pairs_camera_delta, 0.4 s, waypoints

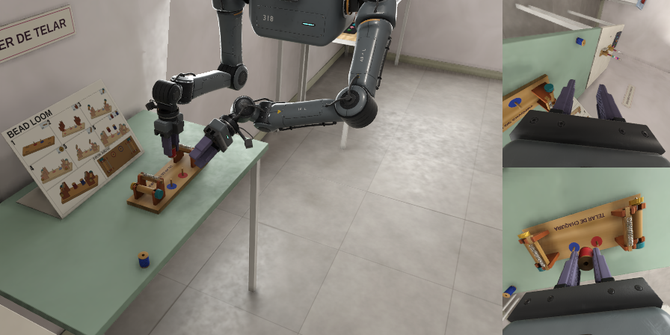R -267 -60 1522, -3 82 57, 49 -49 72, 26. L -158 -25 1340, -64 73 -25, -20 -47 -86, 41. Base. Camera 952, 1 -82 -57

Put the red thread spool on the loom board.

R: position x=+27 y=+33 z=+42 rotation rx=+0.0 ry=-3.4 rz=-3.1 grip=-26 | L: position x=+0 y=+0 z=+0 | base forward=+0 left=+0 turn_left=+0.0
